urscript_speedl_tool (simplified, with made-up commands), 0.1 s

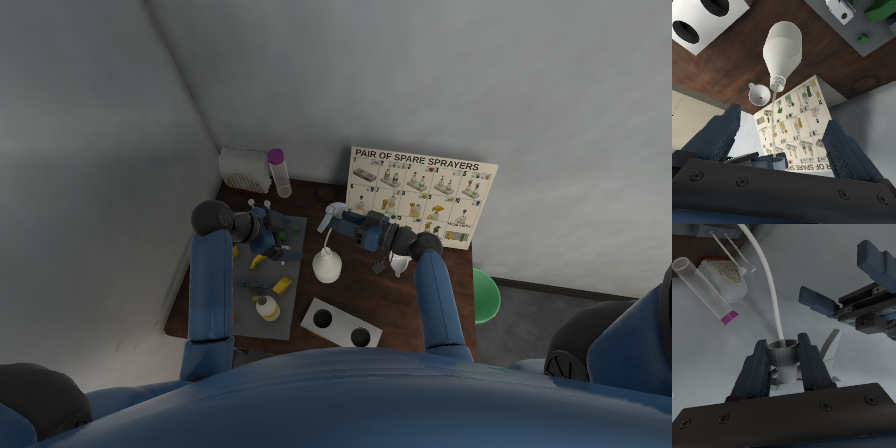R 0 696 388, -90 12 42, -42 -47 -78, 32. L -111 715 342, 55 81 21, -36 0 93, 93. Base. Camera 990, 0 88 47, 100 0 0

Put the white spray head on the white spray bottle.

right: speedl(in_tool([0.115, 0.008, 0.031, 0.12, 0.08, -0.62]), a=5)
right: rq_move(254)
left: speedl(in_tool([0.000, 0.000, 0.000, 0.00, 0.00, 0.00]), a=5)
left: rq_move(2)
set_base([0.000, 0.000, 0.00])
